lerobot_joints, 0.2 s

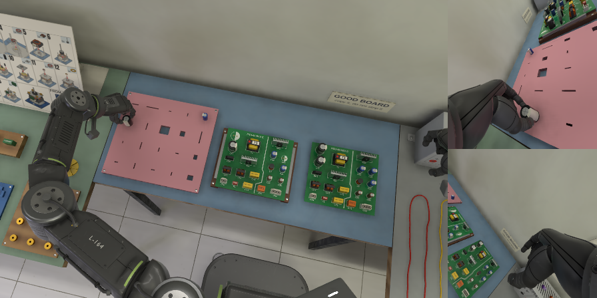R joints 153 59 -122 121 103 -69 44, 439 -199 356, 0 0 -100, 97 26 0, 29, tips 13 10 104, 12 68 105, 6 37 63, -8 34 56, -18 32 50. L joints 87 74 -109 60 139 -57 -78, 503 521 44, 0 0 -100, -71 70 0, 11, tips 13 -22 105, 13 -55 106, 5 -36 62, -9 -33 55, -18 -33 50. Torso joints 669. Base. Camera 152 145 1009, 31 7 -95, 22 -98 0
{"right_j1.pos": 153.1, "right_j2.pos": 59.0, "right_j3.pos": -121.5, "right_j4.pos": 121.2, "right_j5.pos": 102.7, "right_j6.pos": -68.9, "right_j7.pos": 44.0, "right_grip.pos": 37, "right_thumb_x.pos": 12.5, "right_thumb_y.pos": 10.2, "right_thumb_z.pos": 104.3, "right_index_x.pos": 12.1, "right_index_y.pos": 68.0, "right_index_z.pos": 105.1, "right_middle_x.pos": 5.5, "right_middle_y.pos": 36.6, "right_middle_z.pos": 62.6, "right_ring_x.pos": -8.1, "right_ring_y.pos": 33.6, "right_ring_z.pos": 55.6, "right_little_x.pos": -17.8, "right_little_y.pos": 32.5, "right_little_z.pos": 50.2, "left_j1.pos": 86.9, "left_j2.pos": 73.7, "left_j3.pos": -109.0, "left_j4.pos": 60.1, "left_j5.pos": 139.3, "left_j6.pos": -56.7, "left_j7.pos": -77.9, "left_grip.pos": 14, "left_thumb_x.pos": 12.7, "left_thumb_y.pos": -21.6, "left_thumb_z.pos": 104.6, "left_index_x.pos": 13.0, "left_index_y.pos": -54.8, "left_index_z.pos": 105.6, "left_middle_x.pos": 5.4, "left_middle_y.pos": -36.4, "left_middle_z.pos": 61.7, "left_ring_x.pos": -8.7, "left_ring_y.pos": -33.5, "left_ring_z.pos": 55.1, "left_little_x.pos": -17.9, "left_little_y.pos": -32.8, "left_little_z.pos": 49.7, "t1.pos": 668.7, "forward.pos": 0.0, "left.pos": 0.0, "turn_left.pos": 0.0}

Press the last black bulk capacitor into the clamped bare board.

{"right_j1.pos": 153.1, "right_j2.pos": 59.1, "right_j3.pos": -121.5, "right_j4.pos": 121.2, "right_j5.pos": 102.7, "right_j6.pos": -68.9, "right_j7.pos": 44.0, "right_grip.pos": 37, "right_thumb_x.pos": 12.5, "right_thumb_y.pos": 10.3, "right_thumb_z.pos": 104.3, "right_index_x.pos": 12.1, "right_index_y.pos": 68.4, "right_index_z.pos": 105.1, "right_middle_x.pos": 5.5, "right_middle_y.pos": 36.6, "right_middle_z.pos": 62.3, "right_ring_x.pos": -8.2, "right_ring_y.pos": 34.0, "right_ring_z.pos": 55.1, "right_little_x.pos": -17.6, "right_little_y.pos": 32.5, "right_little_z.pos": 50.3, "left_j1.pos": 90.8, "left_j2.pos": 76.6, "left_j3.pos": -109.6, "left_j4.pos": 67.0, "left_j5.pos": 134.0, "left_j6.pos": -54.0, "left_j7.pos": -69.2, "left_grip.pos": 0, "left_thumb_x.pos": 13.7, "left_thumb_y.pos": -35.2, "left_thumb_z.pos": 101.0, "left_index_x.pos": 14.6, "left_index_y.pos": -41.4, "left_index_z.pos": 101.6, "left_middle_x.pos": 5.4, "left_middle_y.pos": -36.4, "left_middle_z.pos": 59.3, "left_ring_x.pos": -8.8, "left_ring_y.pos": -33.5, "left_ring_z.pos": 52.6, "left_little_x.pos": -17.0, "left_little_y.pos": -32.8, "left_little_z.pos": 47.7, "t1.pos": 668.7, "forward.pos": 0.0, "left.pos": 0.1, "turn_left.pos": 0.0}
